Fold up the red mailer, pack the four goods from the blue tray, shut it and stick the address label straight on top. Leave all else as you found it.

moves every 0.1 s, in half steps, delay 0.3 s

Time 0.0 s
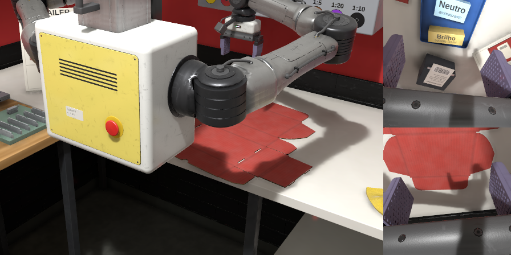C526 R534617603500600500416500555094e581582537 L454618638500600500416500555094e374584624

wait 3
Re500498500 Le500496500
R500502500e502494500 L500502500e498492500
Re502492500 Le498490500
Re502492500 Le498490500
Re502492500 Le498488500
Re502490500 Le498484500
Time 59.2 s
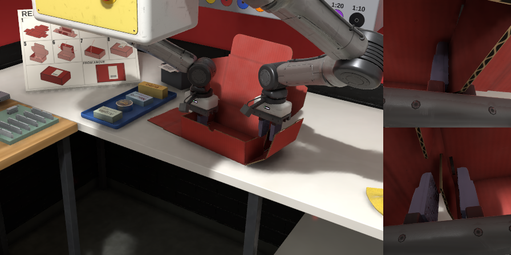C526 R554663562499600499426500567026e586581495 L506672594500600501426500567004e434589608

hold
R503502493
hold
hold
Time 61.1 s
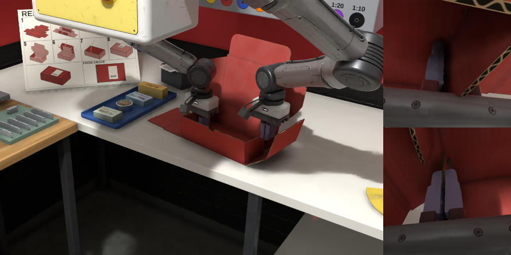C526 R553663562502600503425500566002e586582494 L506673592501600500425501566012e435589607

R497528488502500498500 L491510504
L490508508
L490508512
L493508514
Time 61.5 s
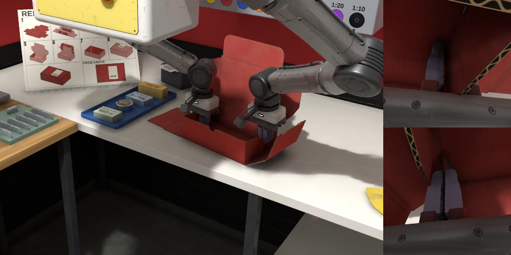C526 R552665561511599513425500567002e585584492 L506673594500600500425500566012e435589608

L494508511
hold
hold
hold
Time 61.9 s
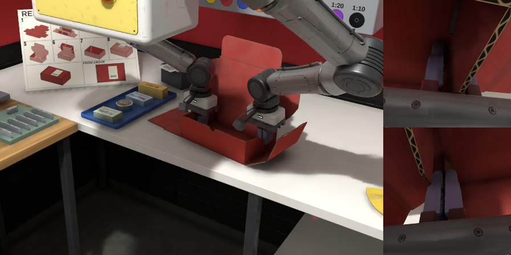C526 R552665560512598514425500566002e585584492 L505673596500600500426500567012e434589608

hold
L501508504500500500488
L505508505500502500500
L503510503
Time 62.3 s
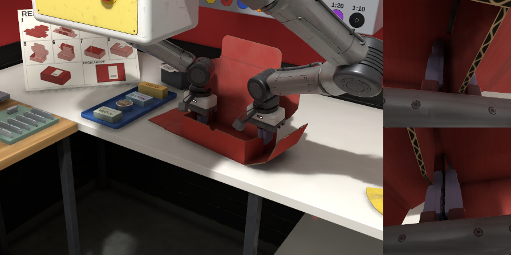C526 R552665560512598514425500566002e585584492 L505673596500600500426500567012e434588609

L500514500
L496518501
L498520498
hold
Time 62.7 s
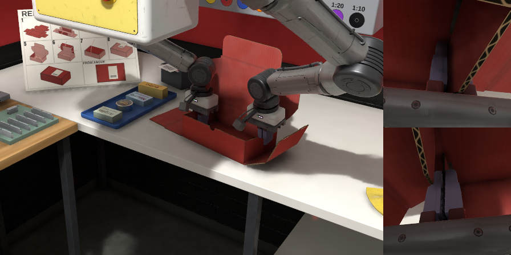C526 R552665560512598514425500566002e585584492 L506673597501600501426500568003e434588608

hold
R498522492495500503540
R500522492495500503540
R500522492495500505540
R500522492495500505540
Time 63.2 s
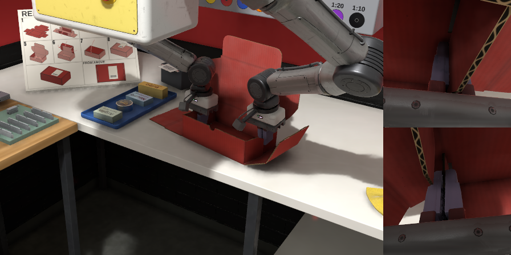C526 R552665560512598514425500567002e585584491 L506673597501600500427500568003e434588608

R500522492495500503540
R500504500498500502540
R500498500498500502540
R502500498498500500533
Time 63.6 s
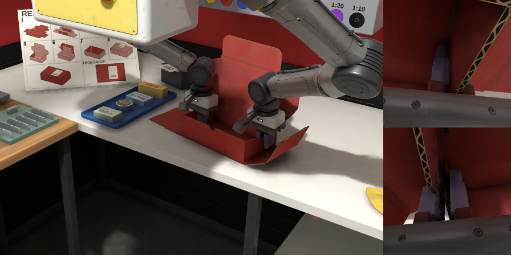C526 R552668559511599512426500567015e585585491 L506673597501600500427500568003e434588608

hold
R502500498500500500500
hold
hold
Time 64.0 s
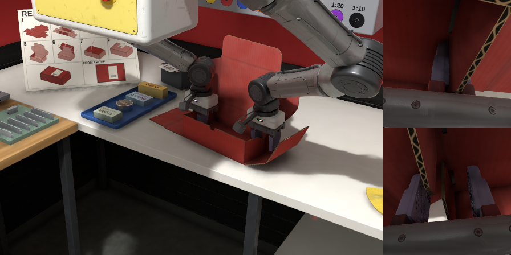C526 R552668560510599511426500567051e584585492 L506673597501600500427500568003e434588608

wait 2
R502492500
R502480500
R501454496498500502500
R497422486493502508500
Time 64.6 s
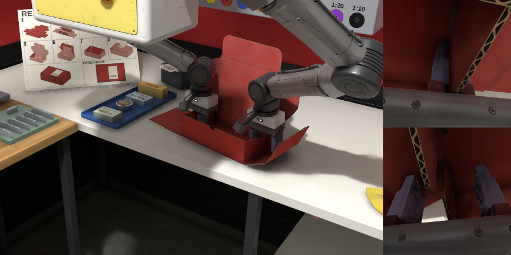C526 R552667560510599511426500567062e585584492 L506673597501600500427500568003e434588608

R504408472490502512500
R519416457494500518500e543442452
R537428445500500520500
R550440436507500523500
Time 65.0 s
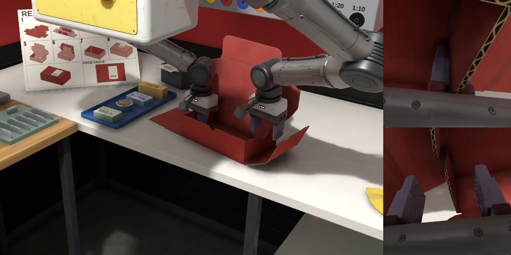C526 R552653557505600508426499567062e590578488 L506673597501600500427500568003e434588608

R557462433512498526500
R565486431518498527500
R568506434522500528500
R564516437522500528500
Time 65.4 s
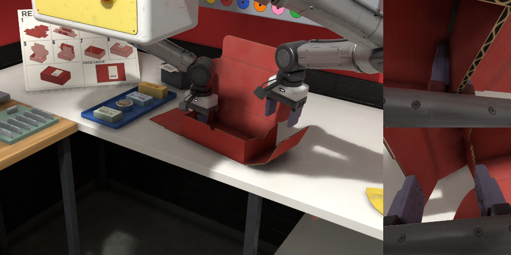C526 R560641547491599511427486567062e596568475 L506673597501600500427500568003e434588608

R548530455524500528500
R524550479526500527500
R505550497521500520500
R498528502
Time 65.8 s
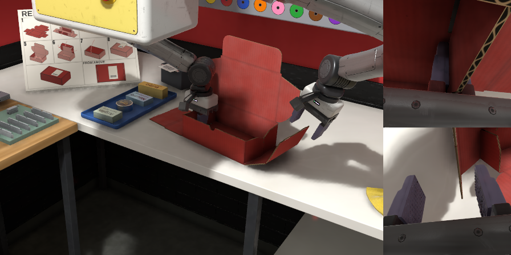C526 R573642533471592525432462562062e598557454 L506673597501600500427500568003e434588608

R500506500502500502500
hold
hold
R491528504509500512500
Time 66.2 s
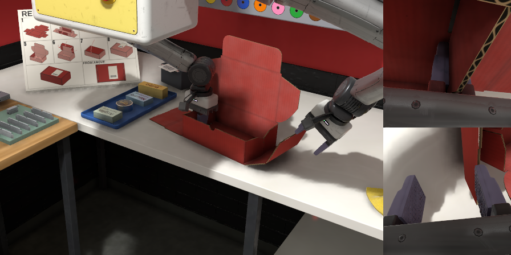C526 R575650532461585536437447557062e596560452 L506673597501600500427500568003e435588608

R480554512519502522500
R462552531521504522500
R449532548518502519500e477558527
R440522556515500515500e480552533
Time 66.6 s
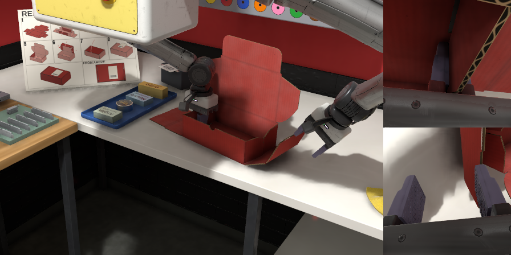C526 R573654533456581540441441555062e596562452 L506673597501600500427500568003e434588608

R442518553513500512500e480546533
R447510548508500507500
R452502543500498502500
R460494535490498492500
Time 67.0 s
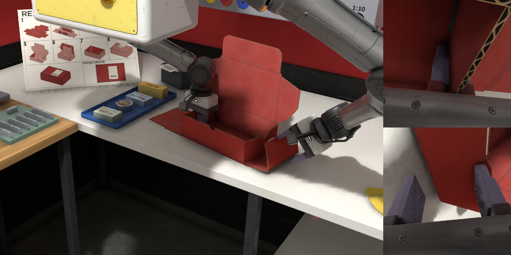C526 R563661543447568551451427547062e591574457 L506673597501600500427500568003e434588608

R460490533484498483500
R457490536481498479500
R456492534479498480500
R454494532479498480500
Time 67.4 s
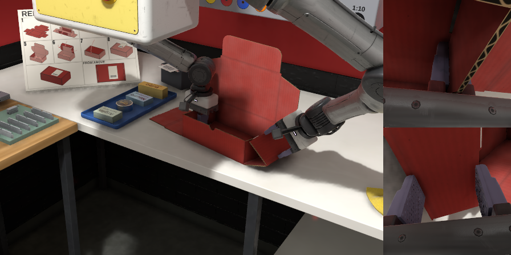C526 R556660550450572548448431550063e591577464 L506673597501600500426500568003e434588609

R452500533479498478500
R450508535479498478500
R450516535479498480500
R454526532481498479500
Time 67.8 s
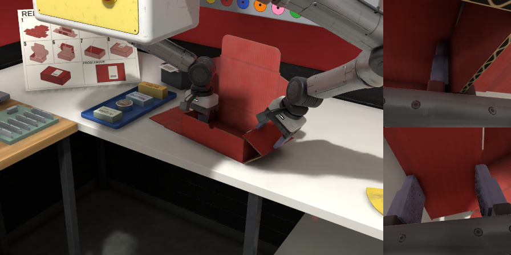C526 R552657554466588533436453561063e595569478 L507673598501600501426500567004e434588608

R460538525481498479500
R467550519481498479500e466530573
R490502502500500500500 L490500502500500500500
hold
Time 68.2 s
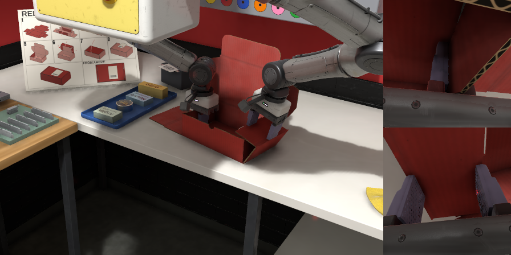C526 R547656559486598514429481568063e593572491 L507673598501600501426500567004e434588608

hold
hold
hold
hold
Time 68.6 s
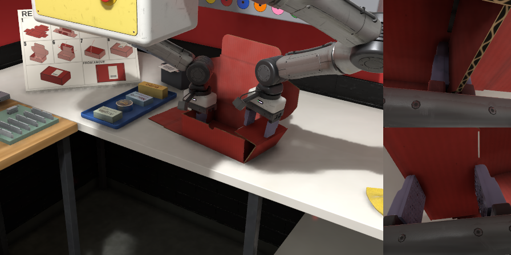C526 R546656559489599510429485569062e592572495 L505673599501600501426500567003e433588609

hold
hold
hold
L503504493
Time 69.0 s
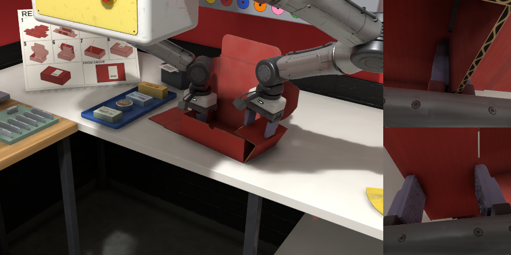C526 R546655559489599511429484569062e592572495 L505673599501600501426500567003e433588609

L503508493
R502502498 L503512493
R507484494502498502500 L501518494
R516464490505496503500 L501522496
R529446482507496505500
R539440471508496509500
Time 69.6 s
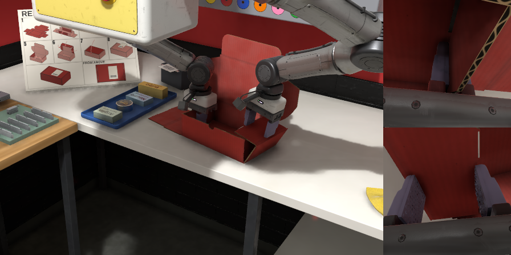C526 R546655559488599511429484569062e592572495 L505673599501600501426500567003e433588609

R549448459511498512500
R557464449511500514500
R561488440514500516500
R566504437516500517500
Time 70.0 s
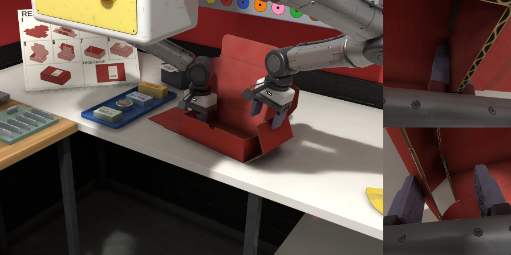C526 R551646556484598515428478566062e597565486 L505673599501600501426500567003e434588609

R570512436516500517500
R565510441516500517500
R543506462510500510500 L501522496
hold
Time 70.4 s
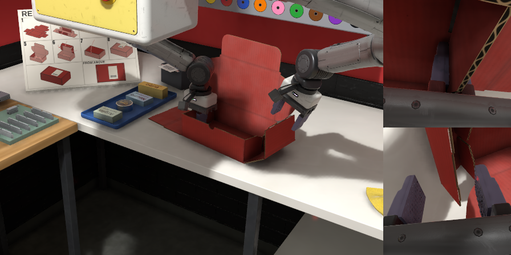C526 R563642545473593525431463563062e600557467 L505673599501600501426500567003e434588609

R502500500500500500500
hold
hold
hold
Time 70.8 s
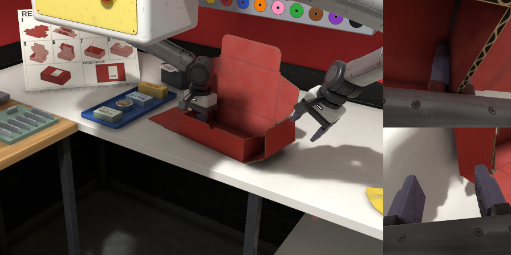C526 R572643537466588532434453559062e600554457 L505673599501600501426500567003e434588609

hold
R502498498
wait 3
R495522503511500512500
R488544509522498524500
R488556511525500529500
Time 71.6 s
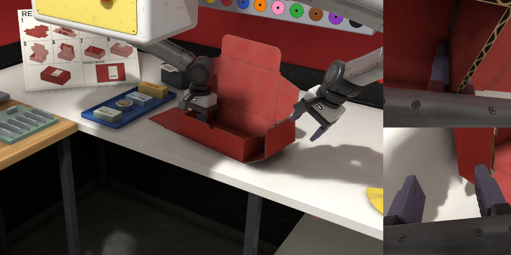C526 R572643537466589532435454560062e600554457 L505673599501600501426500567003e434588609

R490554512527500529500
R486554513526500527500
R481552516526500527500
R476542521523500524500
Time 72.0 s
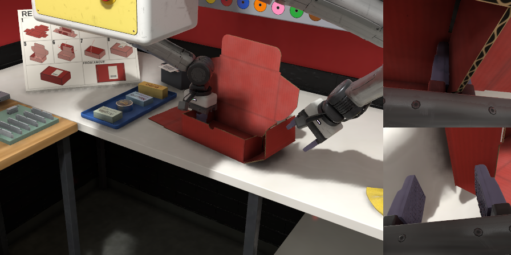C526 R569652539452576543444435552062e598561458 L505673599501600501426500567003e434588609

R472534524520502518500
R466520532510500510500
R460508535503500503500e490518529
R463494537500500498500
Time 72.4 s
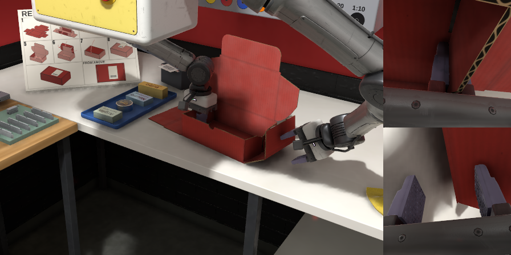C526 R565662544439557555458418538062e589578459 L505673599501600501426500567003e434588609

R467488529495500495500
R471486527489500488500
R476484522484500483500
R483486516479500478500
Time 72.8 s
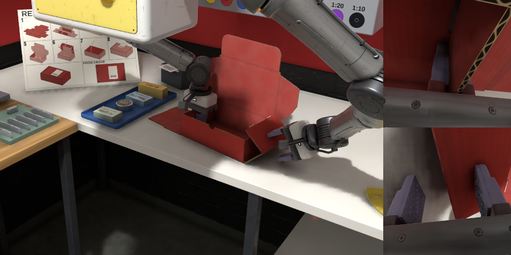C526 R557663551438554557460416536062e586583463 L505673599501600501426500567003e434588608

R488490511479500476500e539438569
R493492508484500483500e526454554
hold
R501500496498500498500
